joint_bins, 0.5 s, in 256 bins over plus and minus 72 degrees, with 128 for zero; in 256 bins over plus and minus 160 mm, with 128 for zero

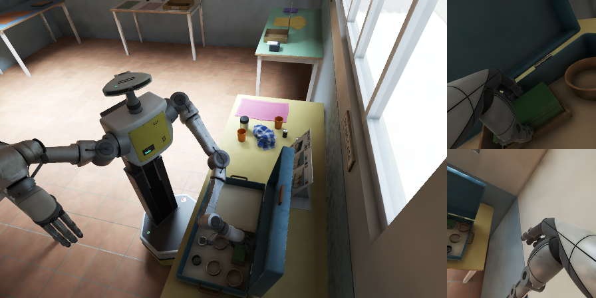R joints 50 126 -18 110 120 -75 21, 439 -513 652, 0 0 -100, 100 0 0, 104, tips 9 -10 133, 25 112 135, 7 113 135, -11 113 131. L joints 56 5 -75 61 10 -82 103, 726 -41 50, 15 8 -99, -89 -43 -17, 52, tips 13 -17 134, 25 -85 135, 6 -86 135, -10 -86 131. Torso joints 834. Base. Camera 1061 -474 1326, -48 51 -71, 76 64 -5

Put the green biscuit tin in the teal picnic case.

128 128 128 128 128 128 128 255 128 128 128 128 128 128 128 128 128 128 128 128 129 128 126 128 130 128 129 140 125 154 134 129 113 130 128 119 130 128 123 128 128 128 128 128
